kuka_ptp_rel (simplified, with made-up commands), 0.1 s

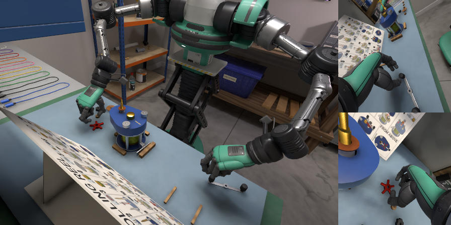R joints 78 43 -99 95 40 -52 69, 557 -138 53, -1 1 -100, 100 7 -1, 19, tips 17 23 106, 17 70 108, 6 44 74, -10 40 66, -21 39 59. L joints 65 69 -77 79 122 -58 -77, 487 350 82, 0 -3 -100, -35 94 -3, 31, tips 15 -24 124, 24 -70 126, 6 -70 125, -10 -40 66, -22 -39 59. Torso joints 292. Base. Camera 857 358 525, -70 -38 -60, -56 82 12

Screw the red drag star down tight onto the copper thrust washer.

R: PTP_REL {A1 -0.61, A2 -0.43, A3 -0.24, A4 -1.09, A5 -0.47, A6 0.78, A7 -0.43}
R: GRIP(19.2)
L: GRIP(31.0)
